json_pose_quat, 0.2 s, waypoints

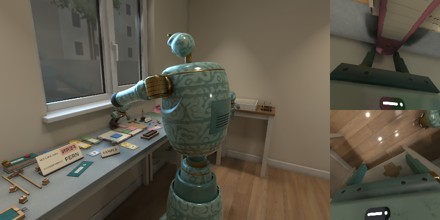R 165 -676 792, 0 0 -100, 0 100 0, 110. L 721 158 815, 61 19 -77, -30 95 0, 49. Base. Camera -590 801 1268, 71 -66 -24, -68 -74 0
{"right": {"position": [0.165, -0.676, 0.792], "rotation": [0.000, 0.001, -1.000, -0.001], "gripper": 0.110}, "left": {"position": [0.721, 0.158, 0.815], "rotation": [0.336, -0.143, 0.930, 0.051], "gripper": 0.049}, "base": [0.000, 0.000, 0.000]}

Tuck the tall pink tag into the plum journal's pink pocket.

{"left": {"position": [0.709, 0.154, 0.807], "rotation": [0.323, -0.148, 0.934, 0.050], "gripper": 0.047}}
